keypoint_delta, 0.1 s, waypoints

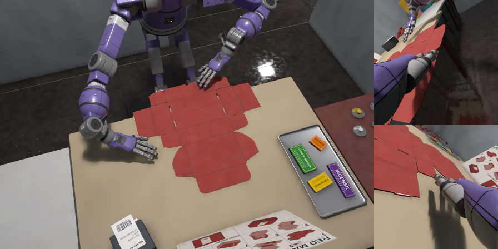R -241 1104 535, 18 98 -4, 96 -18 -22, 29, tips 55 104 74, 27 143 97, 5 153 102, -18 145 97. L 109 1100 939, -9 99 -10, 69 14 71, 30, tips 55 -104 74, 27 -144 97, 4 -154 102, -17 -145 97. Base. Camera 1889, -2 86 52, 100 2 0

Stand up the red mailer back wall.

R507506498500499499492502500t500500500m500500500r501499501 L499529501496500497502501504t499499500i500501500m500501501r500501500 B500500500
